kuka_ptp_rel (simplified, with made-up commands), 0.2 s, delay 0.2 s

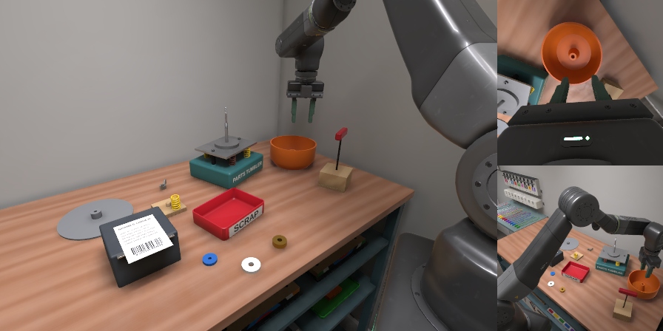R joints 40 56 53 0 70 19, 520 -477 174, 1 -1 -100, -86 -50 0, 44. Torso joints 503. Base. Camera 183 348 402, 50 -76 -42, -83 -56 0

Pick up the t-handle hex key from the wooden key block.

PTP_REL {A1 1.60, A2 -5.07, A3 8.23, A4 -0.17, A5 -2.83, A6 7.40}
